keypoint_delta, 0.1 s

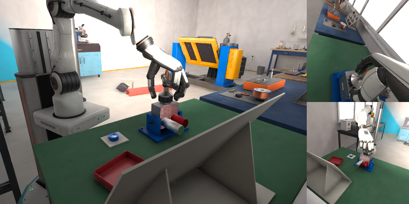R 52 220 690, 0 100 2, 100 0 -1, 67, tips 22 22 177, 33 110 178, 9 110 178, -14 57 93, -30 55 85. Camera 381, 1 34 94, 100 -3 0

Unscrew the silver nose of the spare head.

R500500503508500513494499478t500500500i500500500r500500499l501500499
